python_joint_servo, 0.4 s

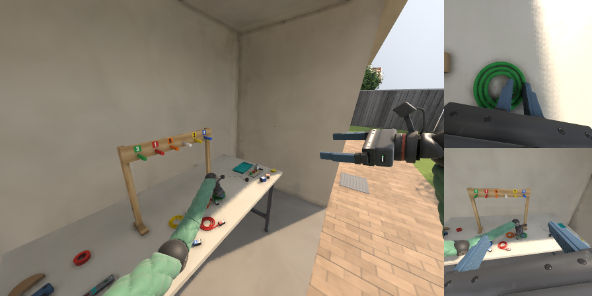R joints 39 39 9 137 -101 81 -5, 605 -273 1397, 68 70 -22, 73 -63 27, 110. L joints 51 0 -10 49 24 -75 -46, 1093 109 824, 36 -31 -88, -77 -63 -10, 19. Torso joints 734. Camera 157 6 1535, 94 10 -33, 11 -99 0
right.servo_j([0.689, 0.685, 0.151, 2.398, -1.770, 1.415, -0.092])
right.gripper.move(0.110)
left.servo_j([0.890, 0.001, -0.174, 0.851, 0.415, -1.306, -0.798])
left.gripper.move(0.019)
torso.move(0.734)

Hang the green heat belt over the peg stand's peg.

right.servo_j([0.689, 0.684, 0.149, 2.394, -1.772, 1.414, -0.095])
left.servo_j([0.893, -0.003, -0.176, 0.835, 0.413, -1.294, -0.799])
